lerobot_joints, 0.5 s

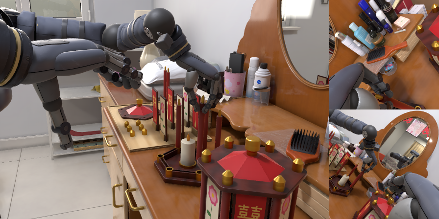R joints 78 109 -70 123 146 -42 -53, 401 -331 322, 34 37 -86, 58 64 50, 96, tips 15 -12 123, 21 106 124, 4 106 125, -13 107 122, -28 104 102. L joints 82 15 -75 88 48 -85 60, 613 -17 216, 2 1 -100, -99 14 -2, 6, tips 15 -35 123, 24 -52 125, 6 -58 125, -10 -43 56, -22 -42 51. Torso joints 650. Base. Camera 464 -749 462, 7 94 -32, 100 -7 1
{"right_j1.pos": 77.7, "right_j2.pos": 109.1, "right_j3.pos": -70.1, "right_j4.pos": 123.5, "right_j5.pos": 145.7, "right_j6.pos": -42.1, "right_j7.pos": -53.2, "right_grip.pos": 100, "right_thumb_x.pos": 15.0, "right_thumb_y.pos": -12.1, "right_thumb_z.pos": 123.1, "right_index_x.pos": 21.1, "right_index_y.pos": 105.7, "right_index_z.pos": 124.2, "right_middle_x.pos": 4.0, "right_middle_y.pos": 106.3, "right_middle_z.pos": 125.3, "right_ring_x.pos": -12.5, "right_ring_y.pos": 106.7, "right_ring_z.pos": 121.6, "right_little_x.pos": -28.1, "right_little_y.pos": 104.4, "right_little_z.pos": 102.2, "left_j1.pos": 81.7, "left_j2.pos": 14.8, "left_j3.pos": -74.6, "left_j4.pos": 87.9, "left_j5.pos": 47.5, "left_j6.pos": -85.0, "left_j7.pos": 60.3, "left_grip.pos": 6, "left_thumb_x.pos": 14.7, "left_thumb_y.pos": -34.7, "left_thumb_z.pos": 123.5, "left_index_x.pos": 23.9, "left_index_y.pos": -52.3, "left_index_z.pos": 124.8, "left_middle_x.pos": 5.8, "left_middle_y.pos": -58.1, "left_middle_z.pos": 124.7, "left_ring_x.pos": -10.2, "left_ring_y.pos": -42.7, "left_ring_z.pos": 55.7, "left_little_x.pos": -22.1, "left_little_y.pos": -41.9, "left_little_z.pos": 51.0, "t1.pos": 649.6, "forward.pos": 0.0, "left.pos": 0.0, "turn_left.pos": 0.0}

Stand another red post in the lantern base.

{"right_j1.pos": 77.7, "right_j2.pos": 109.1, "right_j3.pos": -70.1, "right_j4.pos": 123.5, "right_j5.pos": 145.7, "right_j6.pos": -42.1, "right_j7.pos": -53.2, "right_grip.pos": 100, "right_thumb_x.pos": 14.9, "right_thumb_y.pos": -12.0, "right_thumb_z.pos": 123.1, "right_index_x.pos": 21.1, "right_index_y.pos": 105.6, "right_index_z.pos": 124.2, "right_middle_x.pos": 3.9, "right_middle_y.pos": 106.3, "right_middle_z.pos": 125.3, "right_ring_x.pos": -12.6, "right_ring_y.pos": 106.7, "right_ring_z.pos": 121.6, "right_little_x.pos": -28.2, "right_little_y.pos": 104.3, "right_little_z.pos": 102.2, "left_j1.pos": 79.2, "left_j2.pos": 14.6, "left_j3.pos": -75.8, "left_j4.pos": 87.8, "left_j5.pos": 45.0, "left_j6.pos": -83.0, "left_j7.pos": 61.3, "left_grip.pos": 0, "left_thumb_x.pos": 15.1, "left_thumb_y.pos": -43.2, "left_thumb_z.pos": 120.7, "left_index_x.pos": 23.1, "left_index_y.pos": -49.6, "left_index_z.pos": 123.8, "left_middle_x.pos": 5.7, "left_middle_y.pos": -52.2, "left_middle_z.pos": 121.9, "left_ring_x.pos": -10.5, "left_ring_y.pos": -42.1, "left_ring_z.pos": 55.9, "left_little_x.pos": -21.7, "left_little_y.pos": -42.0, "left_little_z.pos": 51.2, "t1.pos": 649.6, "forward.pos": 0.0, "left.pos": 0.0, "turn_left.pos": 0.0}
